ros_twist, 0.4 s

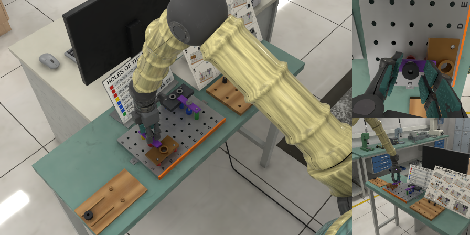R 724 -408 93, -1 0 -100, -82 57 0, 40. Camera 274 266 1212, 28 -54 -79, -91 -42 -3

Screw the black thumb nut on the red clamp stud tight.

twist: {linear: {x: 0.006, y: 0.006, z: -0.002}, angular: {x: 0.01, y: -0.01, z: 2.17}}
gripper: {position: 0.040}
